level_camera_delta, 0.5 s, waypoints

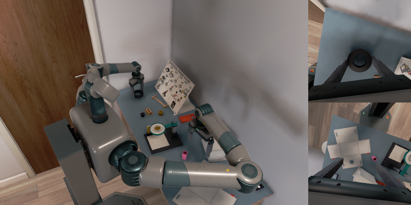R 220 1045 815, 0 100 0, -56 0 83, 128. L -159 1273 1561, 0 100 1, 65 -1 76, 93. Base. Camera 1317, -1 66 75, 100 2 0

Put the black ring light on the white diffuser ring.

R500500500500500500500 L563434308499500498494 B500500500
